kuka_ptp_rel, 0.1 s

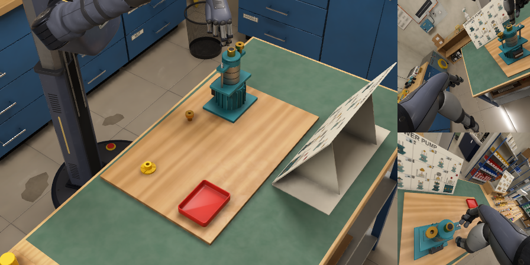R joints 122 3 -112 83 98 -103 132, 538 -33 283, -1 -1 -100, 45 -89 0, 29, tips 15 25 125, 24 69 125, 7 69 125, -10 40 66, -22 39 60. L joints 82 87 -45 130 93 -88 34, 392 328 331, 0 0 -100, -99 17 0, 96, tips 15 12 123, 21 -106 124, 4 -106 125, -13 -107 122, -28 -104 102. Torso joints 726. Base. Camera 908 -1399 1261, -23 68 -70, 96 29 -3

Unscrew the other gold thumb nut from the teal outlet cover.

R: PTP_REL {A1 -2.77, A2 -2.91, A3 1.95, A4 -6.30, A5 -2.14, A6 -2.41, A7 -0.65}
R: GRIP(27.9)
L: PTP_REL {A1 -0.08, A2 0.06, A3 -0.06, A4 0.13, A5 -0.08, A6 0.13, A7 0.07}
SET_torso({t1 0.9})
